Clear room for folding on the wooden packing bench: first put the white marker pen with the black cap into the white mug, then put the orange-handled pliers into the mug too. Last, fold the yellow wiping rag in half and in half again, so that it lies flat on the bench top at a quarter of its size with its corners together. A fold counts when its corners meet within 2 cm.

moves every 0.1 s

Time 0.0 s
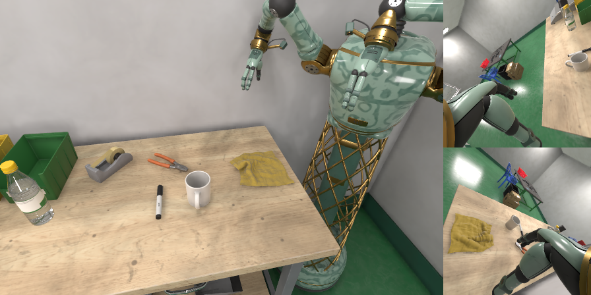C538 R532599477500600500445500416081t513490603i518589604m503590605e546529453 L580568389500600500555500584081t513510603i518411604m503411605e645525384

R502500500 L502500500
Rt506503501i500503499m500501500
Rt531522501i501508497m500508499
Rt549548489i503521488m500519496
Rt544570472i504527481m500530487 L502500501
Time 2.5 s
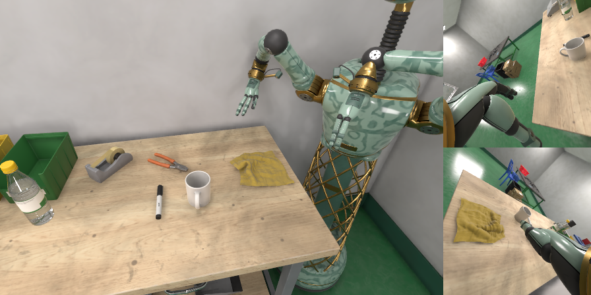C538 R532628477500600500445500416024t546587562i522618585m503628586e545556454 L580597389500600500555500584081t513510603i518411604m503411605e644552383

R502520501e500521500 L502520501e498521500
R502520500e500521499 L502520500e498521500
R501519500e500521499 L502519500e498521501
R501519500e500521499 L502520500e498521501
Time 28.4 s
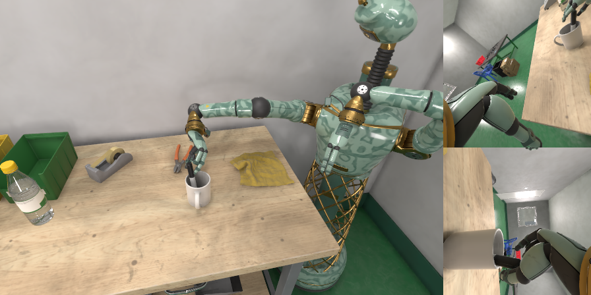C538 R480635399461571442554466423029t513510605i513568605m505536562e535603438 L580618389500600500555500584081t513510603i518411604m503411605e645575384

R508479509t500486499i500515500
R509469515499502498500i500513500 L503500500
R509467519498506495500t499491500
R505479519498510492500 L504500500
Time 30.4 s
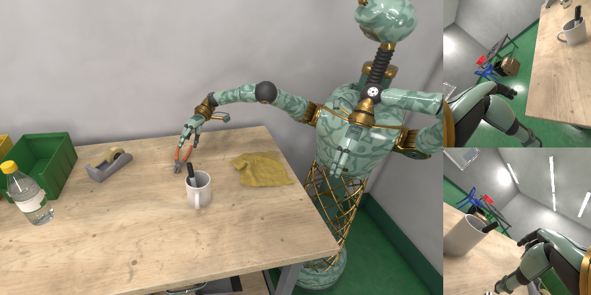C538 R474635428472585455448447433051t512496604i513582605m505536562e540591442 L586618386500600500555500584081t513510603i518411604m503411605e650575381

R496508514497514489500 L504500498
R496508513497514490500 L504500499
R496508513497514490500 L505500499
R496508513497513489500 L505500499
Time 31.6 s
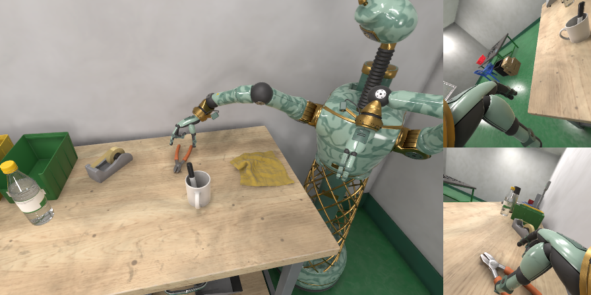C538 R466647446487588454402480490051t512496604i513582605m505536562e536593445 L589618383500600500555500584081t513510603i518411604m503411605e654576379

R496508513497513489500 L504499499
R497507512497512490500 L504500499
R497506511497511492500 L504500499
R498505508498509494500 L503500499
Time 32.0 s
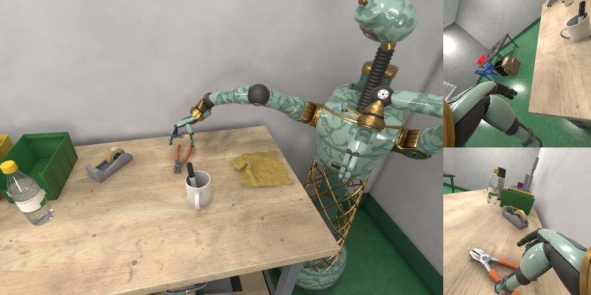C538 R464650451492587451400496509051t512496604i513582605m505536562e535596446 L590618382500600500555500584081t513510603i518411604m503411605e655576378

R499503506499506496500 L503500499
hold
hold
R502499500500500500500
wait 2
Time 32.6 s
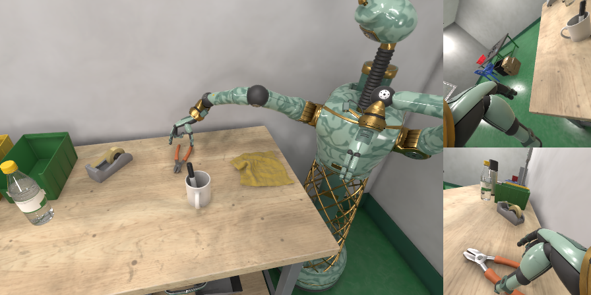C538 R463651452493587451401500514051t512496604i513582605m505536562e534596446 L591618382500600500555500584081t513510603i518411604m503411605e656576378

hold
hold
hold
R501500500 L503500501
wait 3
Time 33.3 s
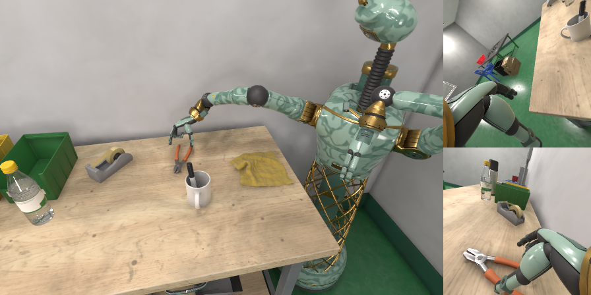C538 R463651452493587451401500514051t512496604i513582605m505536562e534597447 L591618382500600500555500584081t513510603i518411604m503411605e656576378

R502507500
R503516501499499500500
R503521502499498500500
R502522502500498500500
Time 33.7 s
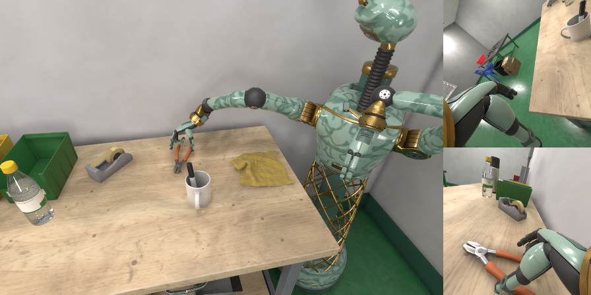C538 R464659453494586450401500512051t512496604i513582605m505536562e532599448 L591618382500600500555500584081t513510603i518411604m503411605e656576378

R502519501500498500500
R503514501e495512501
R503507501e497509499
hold
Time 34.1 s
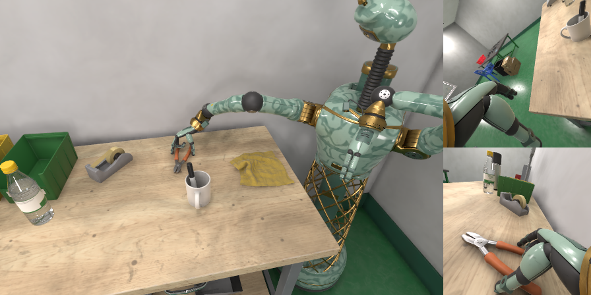C538 R464664453495586450401500511051t512496604i513582605m505536562e531603448 L591618382500600500555500584081t513510603i518411604m503411605e656576378

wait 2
Rt500506500i500495500
hold
Ri500495500
Rt500505500i500495500
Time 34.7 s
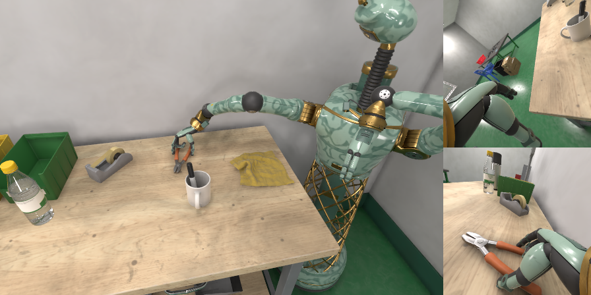C538 R464664453495586450401500511043t513501604i513577605m505536562e531603448 L591618382500600500555500584081t513510603i518411604m503411605e656576378

R502500500t500505500i500495500
Rt500505500i500495500
Rt500505500i500501500
Ri500502500
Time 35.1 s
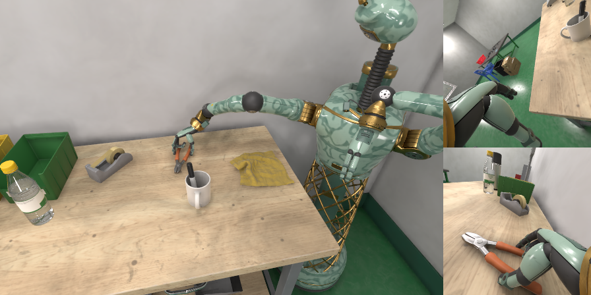C538 R464664453495586450401500511037t513505604i513574605m505536562e531603448 L591618382500600500555500584081t513510603i518411604m503411605e656576378

Rt500504500
Rt500504500
Rt499504500
Rt499504500
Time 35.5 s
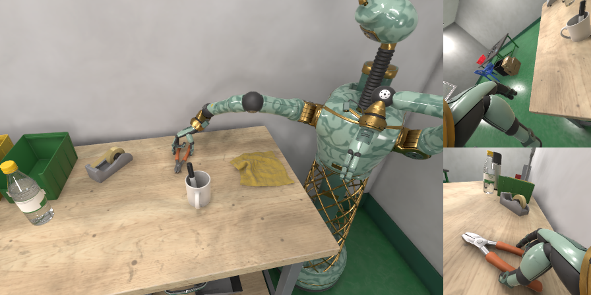C538 R464664453495586450401500511036t513507604i513575605m505536562e531603448 L591618382500600500555500584081t513510603i518411604m503411605e656576378

Rt499504500
Rt499504500
Rt499500500i500498500
Rt500517498i501482499m500500499
Rt502533492i503466493m500500497
Rt503543485i504458487
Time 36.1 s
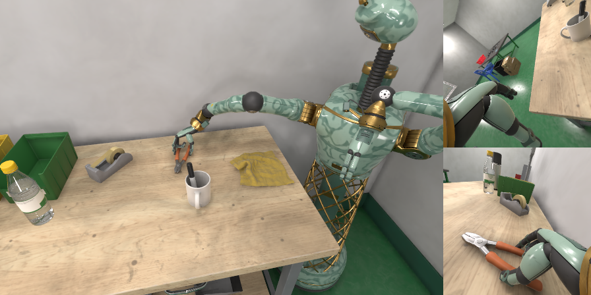C538 R464664453495586450401500511031t513510604i513571605m505536561e531603448 L591618382500600500555500584081t513510603i518411604m503411605e656576378

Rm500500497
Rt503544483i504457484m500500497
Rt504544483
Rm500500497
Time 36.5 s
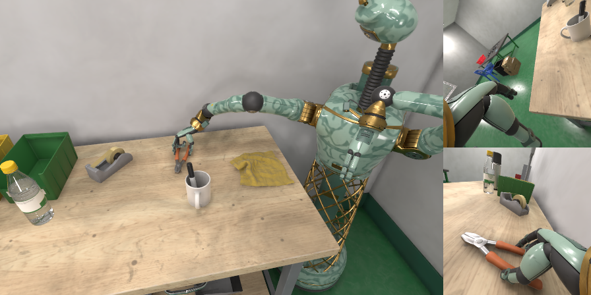C538 R464664453495586450401500511029t513512605i514570605m505537557e531603448 L591618382500600500555500584081t513510603i518411604m503411605e656576378

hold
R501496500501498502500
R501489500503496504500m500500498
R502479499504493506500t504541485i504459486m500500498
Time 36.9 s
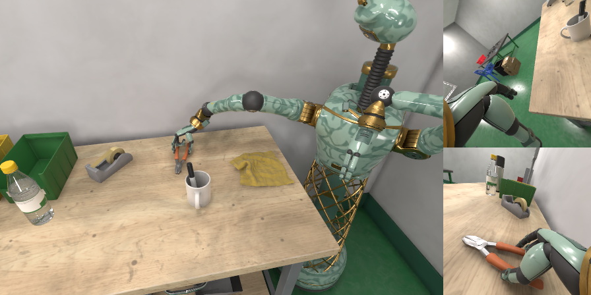C538 R464661453494588452400497506029t512512605i514570605m505537555e531602448 L591618382500600500555500584081t513510603i518411604m503411605e656576378

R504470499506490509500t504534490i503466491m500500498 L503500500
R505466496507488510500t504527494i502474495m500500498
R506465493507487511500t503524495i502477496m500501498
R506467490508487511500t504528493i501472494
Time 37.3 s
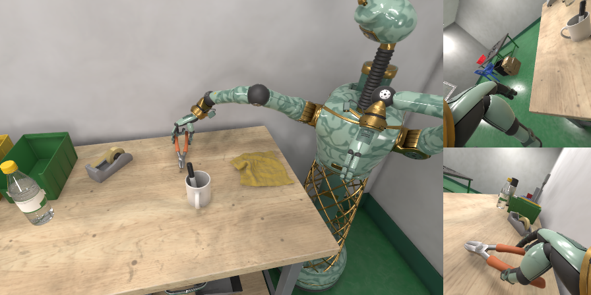C538 R465647451488591460403482487030t513511605i513570605m505537553e535595446 L591618382500600500555500584081t513510603i518411604m503411605e656576378

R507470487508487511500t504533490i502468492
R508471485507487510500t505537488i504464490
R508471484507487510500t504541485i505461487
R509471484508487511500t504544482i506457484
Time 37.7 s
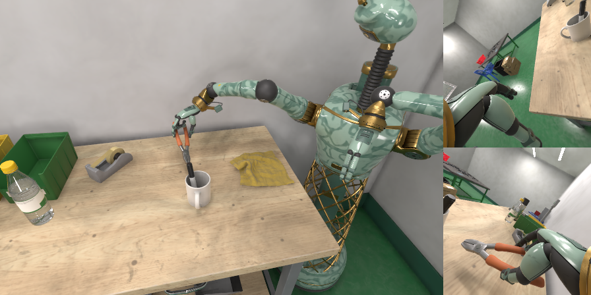C538 R467634444481593469411470465029t513512604i516570606m505538552e540590442 L591618382500600500555500584081t513510603i518411604m503411605e656576378

R509471484508487511500t505544482
R509471485507488511500
R509472485507487511500
R509473485507487510500
